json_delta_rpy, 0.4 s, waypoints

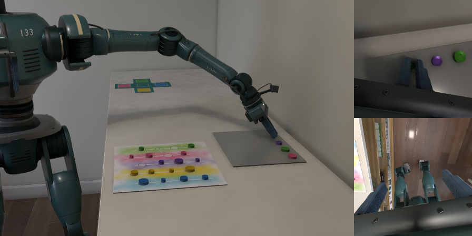R 347 -61 281, 0 0 -100, 0 -100 0, 110. L 368 801 23, 38 44 -82, 75 -66 0, 12. Base. Camera 1334 -53 510, -85 42 -33, 45 90 0

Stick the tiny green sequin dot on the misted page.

{"right": {"position": {"x": 0.1, "y": 0.1, "z": 0.0}}, "left": {"position": {"x": -5.7, "y": -17.8, "z": 23.3}, "rotation": {"roll": -0.1, "pitch": 0.1, "yaw": -3.0}, "grip": 0.07}}
